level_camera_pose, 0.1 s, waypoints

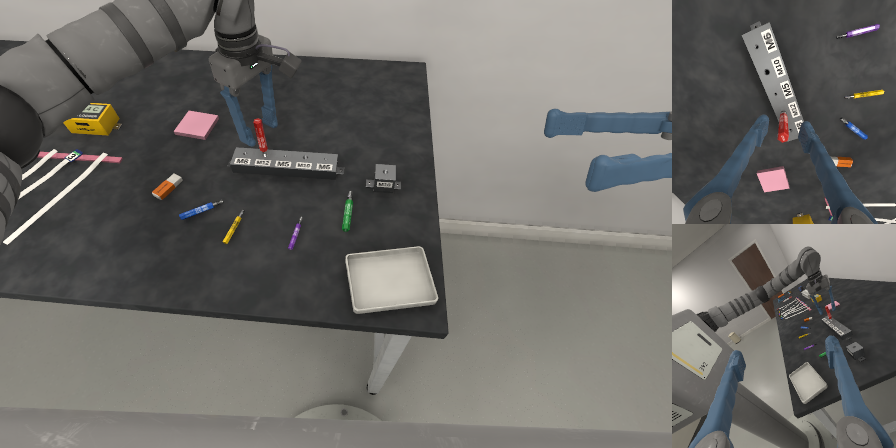R 260 270 288, -97 19 12, 18 35 92, 124. L -151 467 544, 0 100 0, -58 0 -81, 48. Camera 565, 0 83 56, 100 0 0
R565568322403519512518535592124 L462617386500600500442500419048

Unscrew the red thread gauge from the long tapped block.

L463617386500600500442500419027
